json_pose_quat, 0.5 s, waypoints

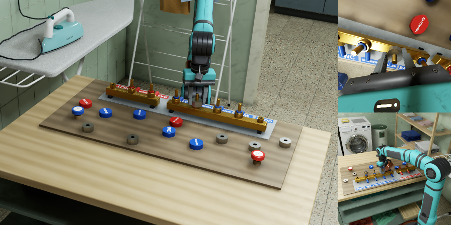R 559 244 81, 0 0 -100, 62 -79 0, 39. Base. Camera 2171 1005 1004, -77 -42 -48, -50 86 6
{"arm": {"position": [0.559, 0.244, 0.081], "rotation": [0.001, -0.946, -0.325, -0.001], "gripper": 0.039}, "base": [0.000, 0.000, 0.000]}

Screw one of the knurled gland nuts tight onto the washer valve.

{"arm": {"position": [0.559, 0.244, 0.082], "rotation": [0.001, -0.926, -0.378, 0.000], "gripper": 0.049}}
